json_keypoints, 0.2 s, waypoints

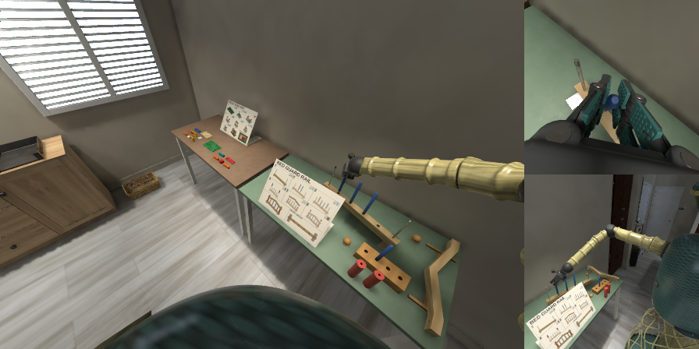R 991 -170 209, 66 -1 -75, -2 -100 0, 14. Base. Camera 128 28 883, 69 26 -68, 35 -94 0
{"arm": {"points": [911.8, -168.3, 299.3, 991.2, -152.4, 209.1, 990.7, -186.6, 209.1]}, "base": [0.0, 0.0, 0.000]}

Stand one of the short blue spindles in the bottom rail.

{"arm": {"points": [910.5, -169.3, 286.9, 989.8, -160.5, 196.7, 989.5, -180.5, 196.7]}}
